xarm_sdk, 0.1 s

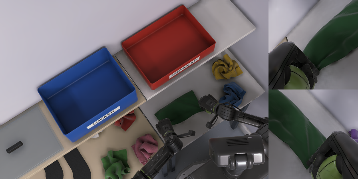R 386 -184 13, 15 1 -99, 98 16 15, 0, tips 21 43 80, 18 45 123, 7 44 74, -10 40 66, -22 38 60. L 405 34 14, 14 -2 -99, -96 22 -14, 0, tips 21 -44 81, 17 -48 124, 6 -43 74, -10 -40 66, -23 -39 60. Base. Camera -57 321 1932, 36 -13 -92, -55 -83 -10
right.set_servo_cartesian([385.5, -184.1, 12.5, 171.6, 0.7, 99.2])
right.set_gripper_position(0)
right.move_thumb(21.1, 43.4, 80.5)
right.move_index(17.8, 44.8, 123.4)
right.move_middle(6.6, 43.9, 74.4)
right.move_ring(-9.8, 39.7, 66.0)
right.move_little(-22.2, 38.3, 59.8)
left.set_servo_cartesian([404.8, 34.0, 13.8, -171.9, 0.6, -102.9])
left.set_gripper_position(0)
left.move_thumb(21.0, -44.2, 80.6)
left.move_index(17.2, -47.9, 124.5)
left.move_middle(5.8, -43.5, 74.3)
left.move_ring(-10.1, -40.5, 66.3)
left.move_little(-22.6, -38.7, 60.0)
base.move(0.0, 0.0, 0.0)

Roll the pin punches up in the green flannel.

right.set_servo_cartesian([385.0, -184.4, 10.6, 171.6, 0.7, 99.2])
right.move_thumb(21.2, 43.9, 80.3)
right.move_index(16.8, 49.8, 125.4)
right.move_middle(6.6, 43.9, 74.3)
right.move_ring(-9.9, 39.4, 66.4)
right.move_little(-22.1, 38.3, 59.7)
left.set_servo_cartesian([403.3, 34.7, 12.0, -172.1, 0.6, -102.9])
left.move_thumb(20.9, -44.1, 80.5)
left.move_index(16.3, -47.5, 124.4)
left.move_middle(5.7, -43.2, 74.5)
left.move_ring(-10.1, -40.5, 66.2)
left.move_little(-22.2, -38.4, 60.1)
base.move(0.0, -0.1, 0.0)
